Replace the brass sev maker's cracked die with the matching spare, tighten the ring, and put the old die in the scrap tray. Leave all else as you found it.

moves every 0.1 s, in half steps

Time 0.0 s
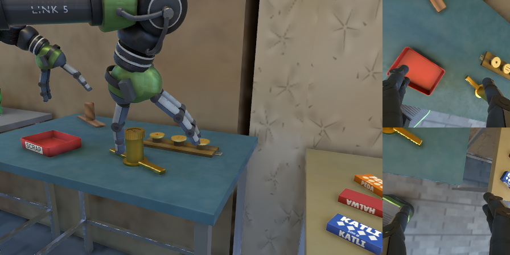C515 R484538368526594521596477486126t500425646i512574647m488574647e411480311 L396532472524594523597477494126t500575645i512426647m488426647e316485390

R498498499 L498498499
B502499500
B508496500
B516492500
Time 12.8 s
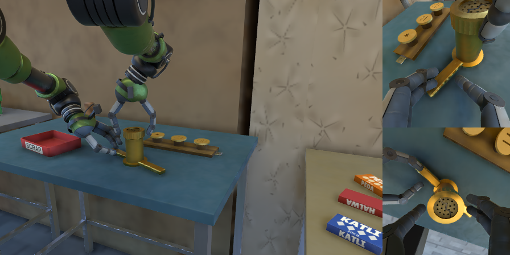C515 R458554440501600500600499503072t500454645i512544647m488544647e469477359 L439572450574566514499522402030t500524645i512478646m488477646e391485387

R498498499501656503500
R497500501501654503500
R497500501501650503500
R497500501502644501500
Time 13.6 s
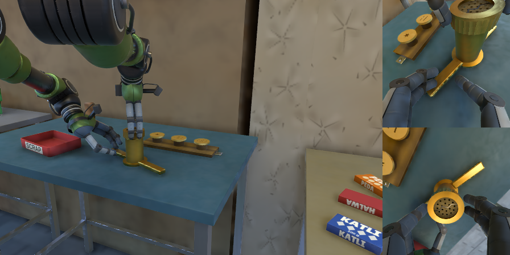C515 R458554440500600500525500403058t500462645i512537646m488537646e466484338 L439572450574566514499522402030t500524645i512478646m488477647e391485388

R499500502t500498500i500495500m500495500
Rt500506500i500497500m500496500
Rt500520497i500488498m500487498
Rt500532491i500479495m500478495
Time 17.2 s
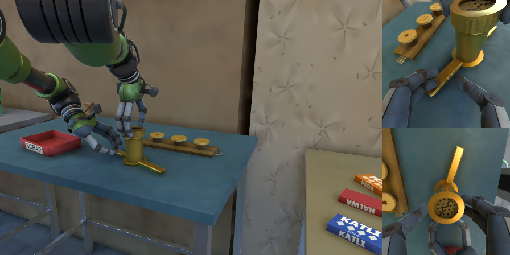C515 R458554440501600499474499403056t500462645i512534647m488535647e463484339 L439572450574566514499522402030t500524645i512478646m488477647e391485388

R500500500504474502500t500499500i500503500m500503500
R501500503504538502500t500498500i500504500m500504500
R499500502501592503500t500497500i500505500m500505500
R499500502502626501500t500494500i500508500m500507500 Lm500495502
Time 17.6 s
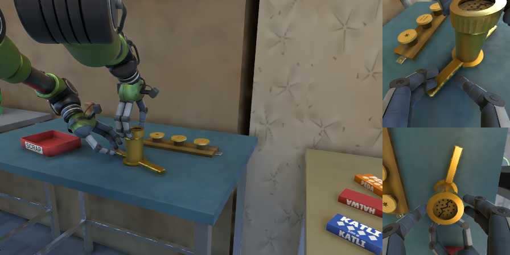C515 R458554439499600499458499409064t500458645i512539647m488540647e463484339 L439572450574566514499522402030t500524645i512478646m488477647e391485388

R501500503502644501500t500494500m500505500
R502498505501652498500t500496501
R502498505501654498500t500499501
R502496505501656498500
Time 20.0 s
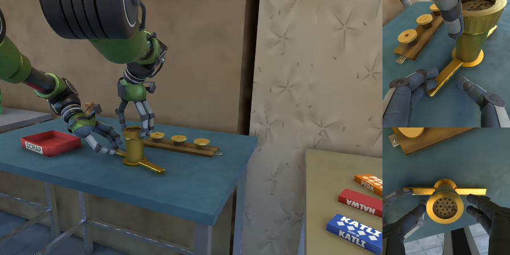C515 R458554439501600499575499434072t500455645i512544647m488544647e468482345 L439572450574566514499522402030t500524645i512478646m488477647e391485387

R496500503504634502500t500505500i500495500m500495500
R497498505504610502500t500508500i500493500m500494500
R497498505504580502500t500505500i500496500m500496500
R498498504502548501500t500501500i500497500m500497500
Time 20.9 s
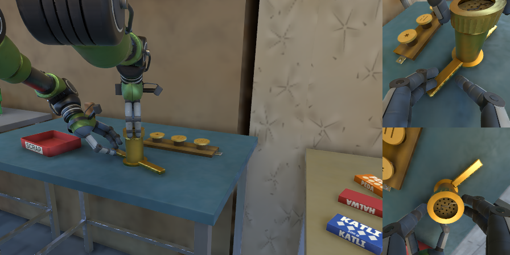C515 R458554439500600500521500402059t500460646i512535647m488536647e465484338 L439572450574566514499522402030t500524645i512478646m488476647e391485388

R499500502500492500500t500519497i500488498m500488498 L500514500
R499502502500458500500t500518496m500487497
R500500500500420500500t500519496i500485497m500484497
R498500499500386500500
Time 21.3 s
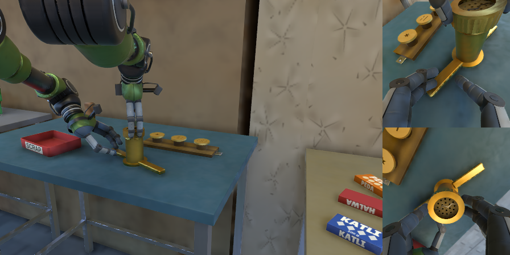C515 R458554440500600499537499407054t500463645i512534646m488535646e466484339 L439572450574566514499522402030t500524645i512478646m488477646e391485388

R498500499502364501500
R498500499502352501500 Lm500496503
R498500499501346503500
R498500499499344502500
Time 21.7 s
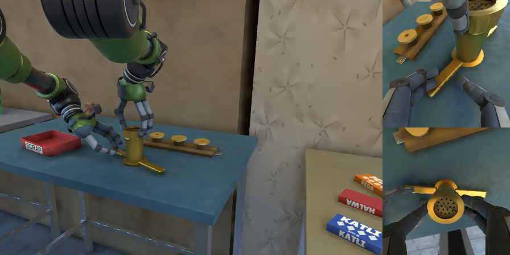C515 R458554440501600500590499457054t500462645i512533646m488534646e468481348 L439572450574566514499522402030t500524645i512478646m488477646e391485388

R498500499499344502500
R499500497499344502500
R499500497497344501500
R499500497497344501500
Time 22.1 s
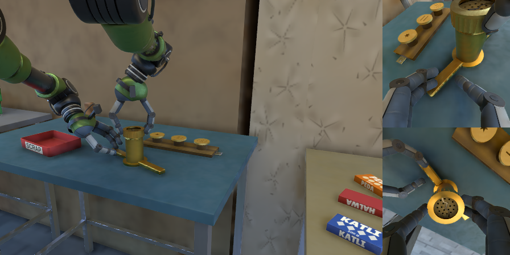C515 R458554440501600502592498538054t500462645i512534646m488534646e469475363 L439572450574566514499522402030t500524645i512478646m488477647e391485387

R500500496496344500500
R500500496496346500500
R500500496496346498500
R502500496498346499500
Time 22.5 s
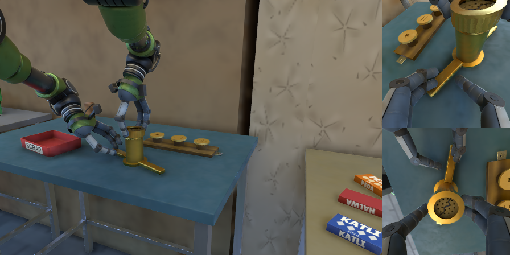C515 R458553440500600501533499594054t500463645i512534646m488535647e465466375 L439572451574566514499522402030t500524645i512478646m488477647e391485387

R502500496498344499500
R504500497498344499500
R504500497499344497500
R504500497499344497500 Lm500495502
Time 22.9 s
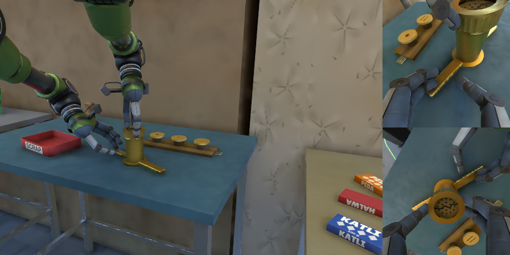C515 R458553440499600501453499588054t500463645i512534646m488535647e460466375 L439572451574566514499522402030t500524645i512478646m488477647e391485387

R503500499500344496500
R503500499502344496500
R503500499502344496500 Lm500495502
R503500499501344498500
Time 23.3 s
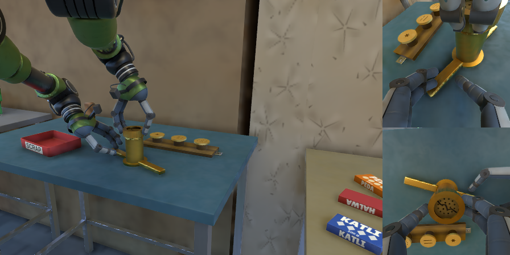C515 R458553440499600500403499524054t500463645i512534646m488535647e457474362 L439572450574566514499522402030t500524645i512478646m488477646e391485388

R502500501501342498500
R502500501503342499500 Lm500495503
R502500501504342500500
R502500501504348500500
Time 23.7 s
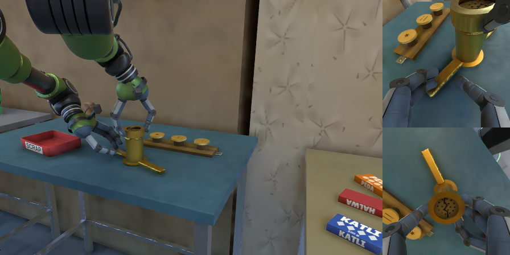C515 R458553439499600498417498444054t500463645i512534646m488535647e460481348 L439572450574566514499522402030t500524645i512478646m488477646e391485388

R499500502504354500500
R501498503506372501500t500510499i500492499m500491499
R501498503506398501500t500501500i500499500m500499500
R501498503506446501500t500499500i500502500m500502500
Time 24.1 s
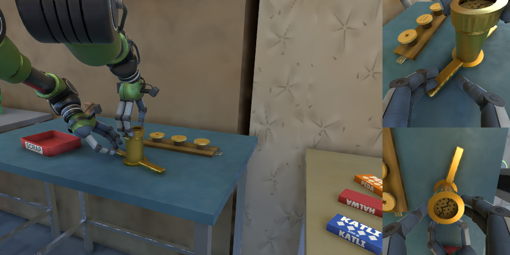C515 R458553439500600498475498403055t500462645i512534647m488535647e464484339 L439572450574566514499522402030t500524645i512478646m488477647e391485388

R501500503504512500500t500498500i500503500m500503500
R499500502502570501500t500498500i500504500m500504500
R499500502502614501500t500494500i500508500m500508500 Lm500496502
R500498504502638501500t500493500i500508500m500507500
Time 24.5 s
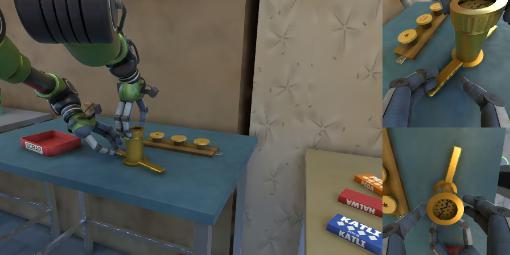C515 R458554439500600499456499410063t500458645i512538647m488539647e463483340 L439572450574566514499522402030t500524645i512478646m488476647e391485388

R502498505503650499500
R502496505504654497500t500499501
R502498505502656496500
R500498504501656498500
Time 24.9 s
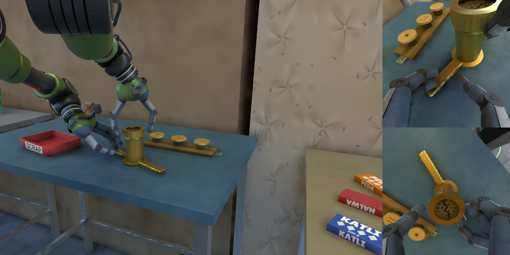C515 R458553439499600500405499470073t500454646i512544647m488544647e459480351 L439572450574566514499522402030t500524645i512478646m488476647e391485388

R499498502499656497500t500501500
R500498500498656499500
R500496500498654499500
R503496499498654499500
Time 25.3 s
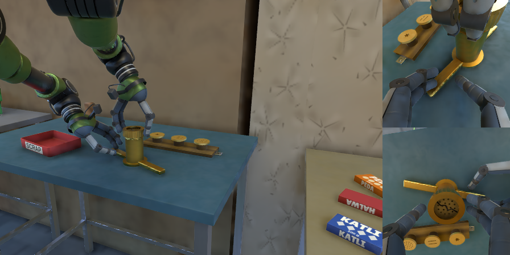C515 R458554439499600502414498551072t500455646i512544647m488544647e457472367 L439572450574566514499522402030t500524645i512478646m488477646e391485388

R503498499496654500500
R501498498496654500500 Lm500496503
R501498498497656501500
R501498498497656501500
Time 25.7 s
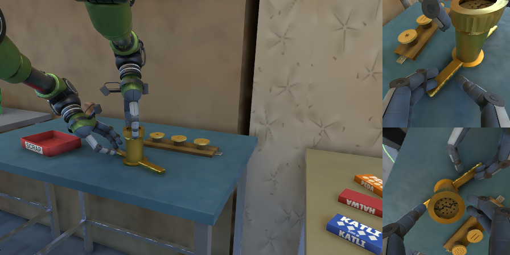C515 R458553439500600501480499598072t500455646i512544647m488544647e461465376 L439572451574566514499522402030t500524645i512478646m488477647e391485388

R501498498497656501500
R500498500497654501500
R499500497499654502500
R498500499499656502500 Lm500496502
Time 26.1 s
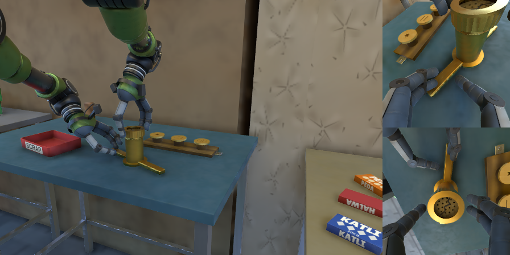C515 R458553440501600501559498581072t500455646i512544647m488544647e467469372 L439572451574566514499522402030t500524645i512478646m488477647e391485387

R499500497498656504500
R498498499500656504500
R498498499500656504500 Lm500496502
R498498499501656503500
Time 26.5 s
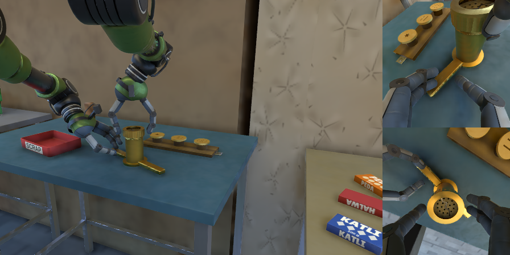C515 R458553440501600500600499509072t500455646i512544647m488544647e469477358 L439572450574566514499522402030t500524645i512478646m488477646e391485388

R498498499501654503500
R498500499501654503500
R497500501502648501500
R497500501502642501500t500501500i500498500m500498500
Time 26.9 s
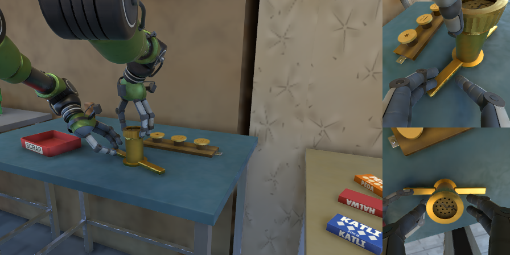C515 R458553439501600499574499433072t500455646i512544647m488544647e467483344 L439572450574566514499522402030t500524645i512478646m488477646e391485388

R498498504504620502500t500510500i500490500m500490500
R497498505504594502500t500503500i500498500m500498500
R497498505504560502500t500501500i500499500m500499500
Rt500499500i500495500m500495500
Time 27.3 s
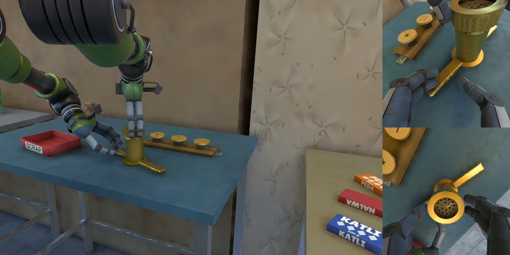C515 R458553440500600500526500404063t500459646i512540647m488540647e466484338 L439572450574566514499522402030t500524645i512478646m488477646e391485388

Ri500495500m500495500
hold
R499500502500502500500t500502500i500499500m500499500
Rt500509499i500495499m500494499
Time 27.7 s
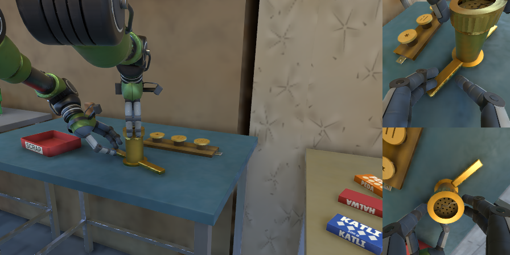C515 R458553440499600500521500402059t500459646i512536647m488536647e465484337 L439572450574566514499522402030t500524645i512478646m488477646e391485388

Rt500516497i500489498m500489498
Rt500519496i500486497m500486497
R500500500498472499500t500522494i500482496m500482496 Lm500497503
R500500500500434500500t500520495i500483496
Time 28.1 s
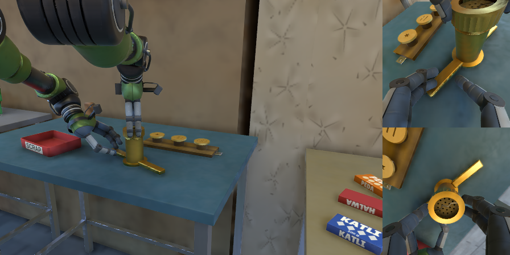C515 R458553440500600500527500404054t500463645i512534646m488535646e465484338 L439572450574566514499522402030t500524645i512478646m488477647e391485388

R500500500500398500500t500522495i500481496m500480496
R500500500500372500500t500521495m500481496
R498500499502356501500t500521496i500483497m500483497
R498498499501348503500t500520496i500484497
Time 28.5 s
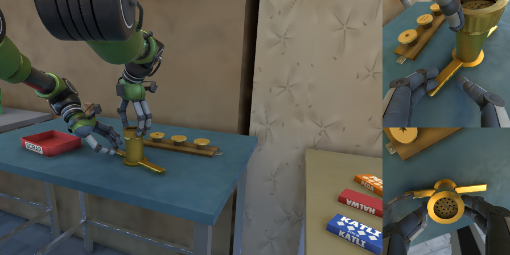C515 R458553440501600500581499441054t500463645i512534646m488534646e467483343 L439572451574566514499522402030t500524645i512478646m488477647e391485388

R498498499501344503500m500484497 Lm500496502
R498498499501344503500i500485497
R498498499499344502500t500519496
R498498499499344502500m500485497
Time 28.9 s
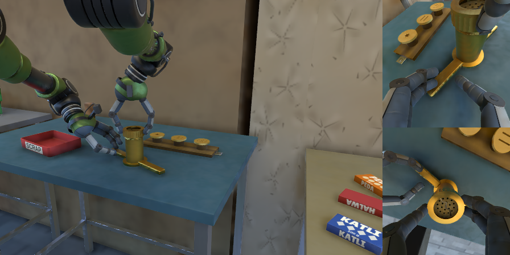C515 R458553440501600501598498521054t500463645i512534646m488534646e469477357 L439572451574566514499522402030t500524645i512478646m488477647e391485387

R499498497497344501500
R499498497497346501500
R499498497496346500500
R500498496496346500500
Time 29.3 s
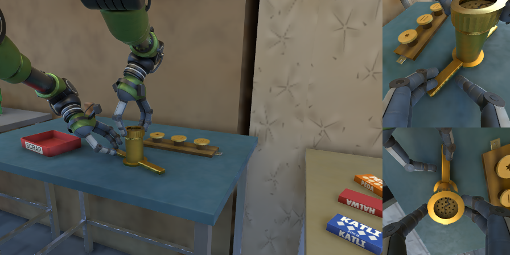C515 R458553440500600502550498586054t500463645i512534646m488534646e467469372 L439572451574566514499522402030t500524645i512478646m488477647e391485387

R500496496498346499500 Lm500496502
R502496496498346499500
R502496496498346499500
R504498497498344499500
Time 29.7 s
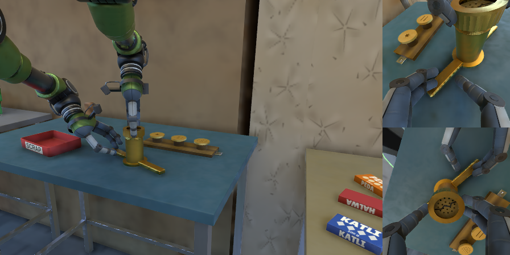C515 R458553440499600501470498595054t500463645i512534646m488534647e461466376 L439572451574566514499522402030t500524645i512478646m488477646e391485387

R503498499499344497500 Lm500495502
R503498499499344497500
R503498499500344496500t500517497
R503496499502344496500
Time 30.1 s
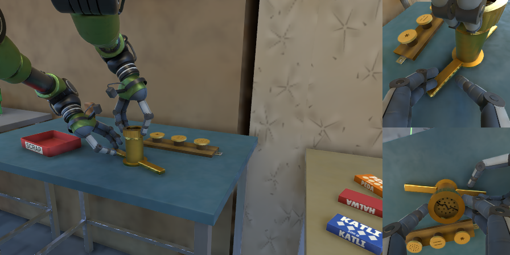C515 R458553440499600500409499542054t500463645i512534646m488535647e458471367 L439572450574566514499522402030t500524645i512478646m488477646e391485388

R503496499502344496500
R502496501501344498500
R502496501501344498500
R502496501503344499500 Lm500496503
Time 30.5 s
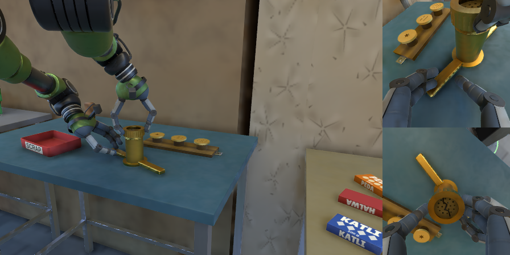C515 R458553439499600498408498460054t500463645i512534646m488534647e459479353 L439572450574566514499522402030t500524645i512478646m488477646e391485388

R502496501504346500500
R502496501504352500500
R501496503506362501500
R501496503506386501500
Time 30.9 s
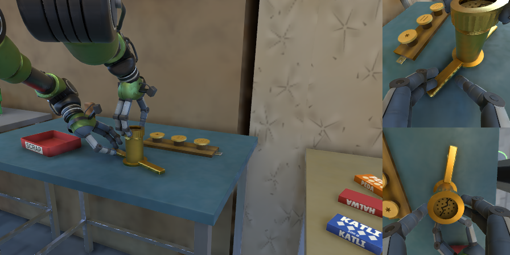C515 R458553439500600498463498407054t500462645i512533646m488534646e463483341 L439572451574566514499522402030t500524645i512478646m488477647e391485388

R501494503506416501500
R501492503505448503500
R501490503
hold
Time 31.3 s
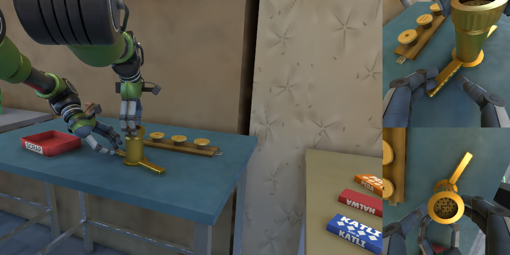C515 R458552439501600499492499400054t500462645i512533646m488534646e464484337 L439572450574566514499522402030t500524645i512478646m488477647e391485388

R498492504
hold
hold
hold
Lm500496502
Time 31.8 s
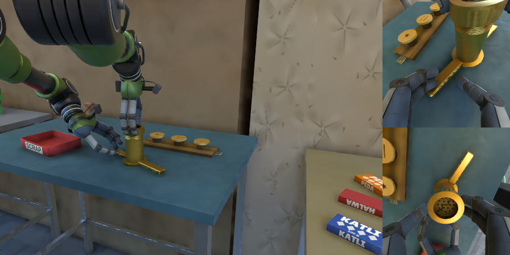C515 R458552440500600500493500400054t500462645i512533646m488534646e464484337 L439572450574566514499522402030t500524645i512478646m488477647e391485388

R499496502 L501512498
R499488502 L501500498
R501476498500502500500 L501486498494496504500
R512464484505510503500 L501462498489490513500
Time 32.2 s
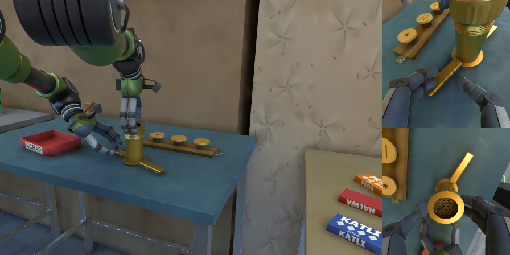C515 R458550440499600500492500400054t500462645i512533646m488534646e464484337 L439572450572568514500520402031t500524645i512478646m488474648e391485387

R525454463511520505500 L503438499486482520500m500498501
R539458439517532511500 L503420495484474528500m500502499
R547466423520538514500 L504414491482470532500t500504500i500495500m500499498
R551478414522542515500 L507414490482470532500t500505500i500494500m500498498
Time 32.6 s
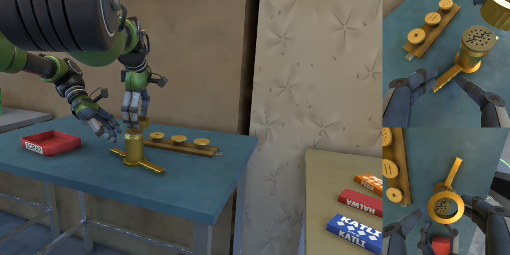C515 R464544431495599509476508403054t500462645i512533646m488534646e466486325 L439560450559579516510513401034t500526646i512476646m488474647e388484380

R555486414522544515500 L512416490482470532500t500503500i500496500m500498499
R555492414522544515500 L518418491482470532500t500508500i500491501m500492500
R554496417522542515500 L524422487481470531500t500504500i500496500m500496500
R545498426519536511500 L536430480481470531500t500512500i500488500m500489500
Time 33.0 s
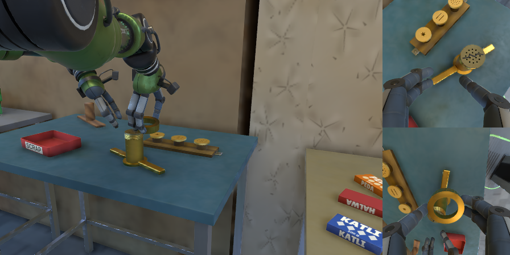C515 R472543419490597523453516413054t500462645i512533646m488534646e466486307 L442548449542589516525506403047t500532646i512469647m488468647e384483377

R535498441515530510500 L546442474481470531500
R523498462511520505500 L559460466482470533500m500493500
L565478463482470533500
L568496460482470533500
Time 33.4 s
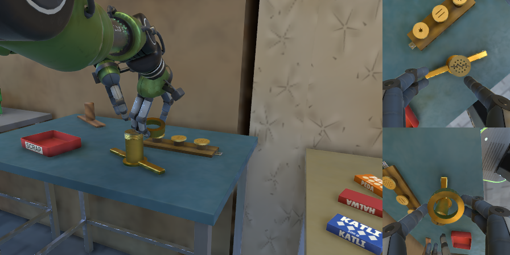C515 R476542413490595530443519420054t500462645i512533646m488534646e465484297 L450542444522597513539503408063t500541646i512461646m488461647e381484382

L568510462482470532500
L552522470483474525500
L534530481488478521500
L516524490491486514500
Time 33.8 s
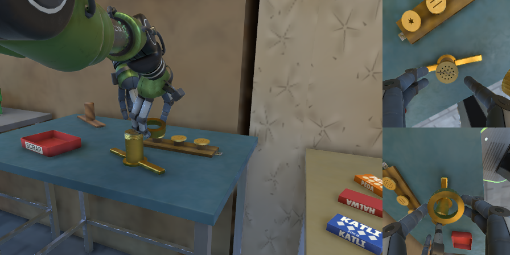C515 R476543413490595529443519420054t500462645i512533646m488534646e465484297 L458545440507600507551502414063t500541646i512460646m488461647e383485390

R497498496
hold
hold
hold
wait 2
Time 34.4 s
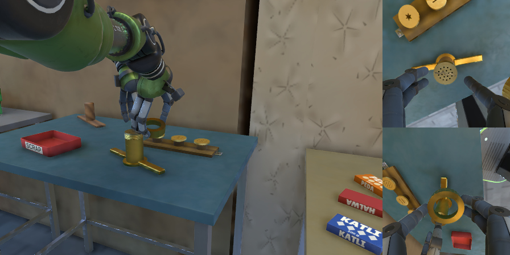C515 R476543413490595529443519420054t500462645i512533646m488534646e465484297 L458547439504600505553502415063t500541646i512460646m488461647e384486392

hold
R499498497 L497500496
R498498495
hold
L497498496
hold
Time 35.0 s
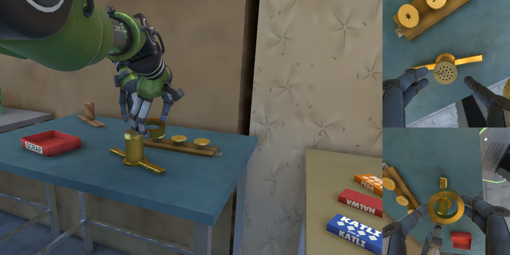C515 R476543412490595529443519420054t500462645i512533646m488534646e465484296 L458547439505600505553502415063t500541646i512460646m488461647e384486392

R498498499
hold
L498502499
L498514499
L499526502t500496500i500503500m500503500
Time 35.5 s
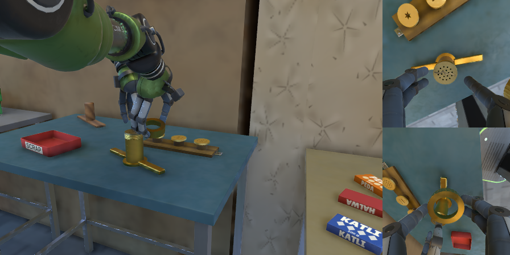C515 R476543412490595529443519420054t500462645i512533646m488534646e465484296 L458548439504600505553502415063t500541646i512460646m488461647e384486392

L499536502
L499540502t500497500m500503500
L498532499t500495500i500505500m500505500
L498520499t500495500i500505500m500505500
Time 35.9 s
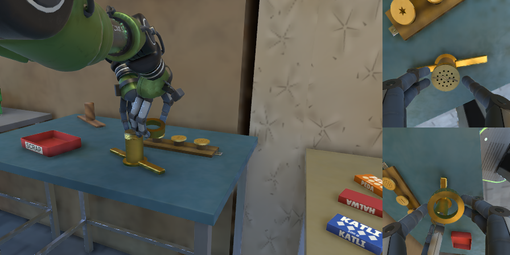C515 R476543412490595529443519420054t500462645i512533646m488534646e465484296 L458553439504600505553502415054t500536646i512464646m488465647e385486392

L498508499501500498500t500495500i500505500m500505500
Lt500495500i500505500m500505500
L499500497t500499500i500505500m500501500
Li500505500
L499494497t500496499i500502500m500504499
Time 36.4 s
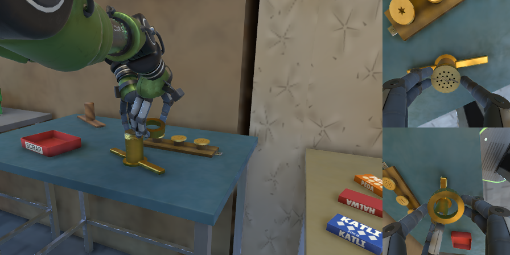C515 R476543412490595529443519420054t500462645i512533646m488534646e465484296 L458554439505600505553502415048t500533646i512469647m488467647e385486392

L499486497t500489498i500506499m500508499
L498474499t500483496i500510498m500513498
L498464499i500511497m500513497
L498468499t500484496i500512497m500514497
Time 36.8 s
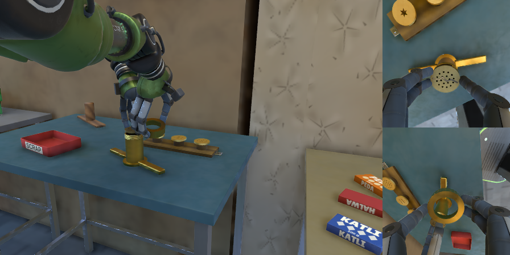C515 R476543412490595529443519420054t500462645i512533646m488534646e465484296 L458551440505600505553502415045t500531645i512469647m488468647e384486392

L499478497i500513497
Li500512497
hold
hold
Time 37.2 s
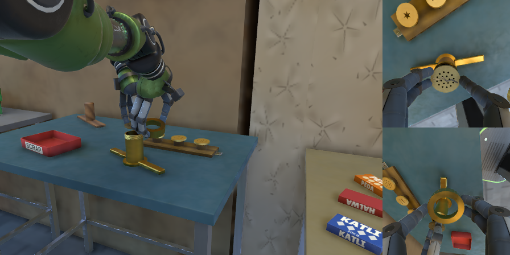C515 R476543412490595529443519420054t500462645i512533646m488534646e465484296 L458549439505600505553502415045t500531645i512469646m488468647e384486392

hold
L485496504500498500500
L468496511500496500500
L437500520500492500500
L409506531500488500500
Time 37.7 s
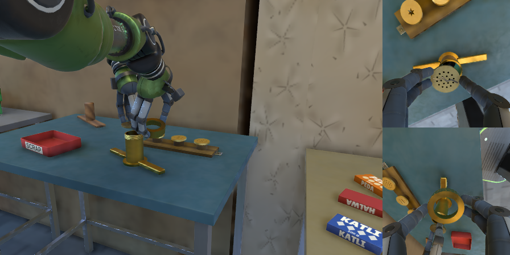C515 R476543412490595529443519420054t500462645i512533646m488534646e465484296 L454549441505600505554502416045t500531645i512469646m488468647e383485390

L385512540500484500500
L369516545500482500500
L363516549500480500500
L357518551500480500500
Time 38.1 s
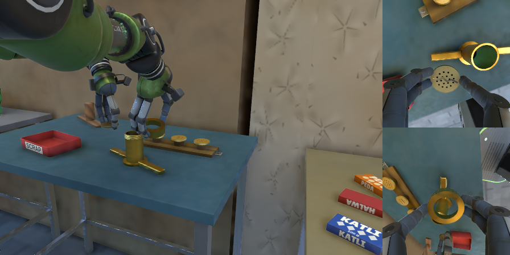C515 R476543412490595529443519420054t500462645i512533646m488534646e465484296 L436551448505600505562501421045t500531645i512469646m488468647e384484382

L357518551501480503500
L356520550501482503500
L356520550501482503500
L355520552501482503500
